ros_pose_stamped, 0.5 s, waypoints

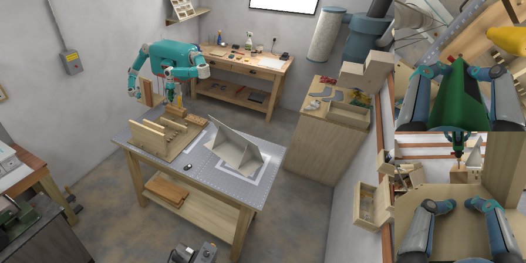R 337 -81 1028, 3 100 -5, 69 -5 -72, 22, tips 0 -18 123, 18 0 123, 0 18 122, -17 0 123. L 337 189 1150, 2 -1 -100, -3 100 -2, 35, tips 0 23 121, 24 0 121, 0 -26 122, -24 0 121. Base. Camera 1670 1226 2123, -67 -39 -63, -50 86 0
right_pose: {position: {x: 0.3367, y: -0.0808, z: 1.0282}, orientation: {x: -0.675, y: -0.263, z: -0.267, w: 0.636}}
right_gripper: {position: 0.0222}
right_thumb: {thumb_x: 0.0000, thumb_y: -0.0175, thumb_z: 0.1232}
right_index: {index_x: 0.0178, index_y: 0.0000, index_z: 0.1227}
right_middle: {middle_x: 0.0000, middle_y: 0.0180, middle_z: 0.1223}
right_ring: {ring_x: -0.0175, ring_y: 0.0000, ring_z: 0.1226}
left_pose: {position: {x: 0.3371, y: 0.1892, z: 1.1497}, orientation: {x: -0.014, y: 1.000, z: -0.008, w: 0.011}}
left_gripper: {position: 0.0349}
left_thumb: {thumb_x: 0.0000, thumb_y: 0.0226, thumb_z: 0.1207}
left_index: {index_x: 0.0241, index_y: 0.0000, index_z: 0.1213}
left_middle: {middle_x: 0.0000, middle_y: -0.0257, middle_z: 0.1221}
left_ring: {ring_x: -0.0241, ring_y: 0.0000, ring_z: 0.1214}
base: {forward: 0.0000, left: 0.0000, turn_left: 0.000}

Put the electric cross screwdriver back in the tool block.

right_pose: {position: {x: 0.3363, y: -0.0809, z: 1.0300}, orientation: {x: -0.669, y: -0.265, z: -0.272, w: 0.639}}
right_gripper: {position: 0.0068}
right_thumb: {thumb_x: 0.0000, thumb_y: 0.0124, thumb_z: 0.1022}
right_index: {index_x: -0.0242, index_y: -0.0030, index_z: 0.0807}
right_middle: {middle_x: 0.0010, middle_y: -0.0220, middle_z: 0.0863}
right_ring: {ring_x: 0.0236, ring_y: -0.0030, ring_z: 0.0826}
left_pose: {position: {x: 0.3371, y: 0.1890, z: 1.1438}, orientation: {x: -0.014, y: 1.000, z: -0.008, w: 0.012}}
left_gripper: {position: 0.0202}
left_thumb: {thumb_x: 0.0000, thumb_y: -0.0057, thumb_z: 0.1020}
left_index: {index_x: -0.0168, index_y: 0.0010, index_z: 0.0893}
left_middle: {middle_x: 0.0000, middle_y: 0.0175, middle_z: 0.0896}
left_ring: {ring_x: 0.0170, ring_y: 0.0010, ring_z: 0.0903}
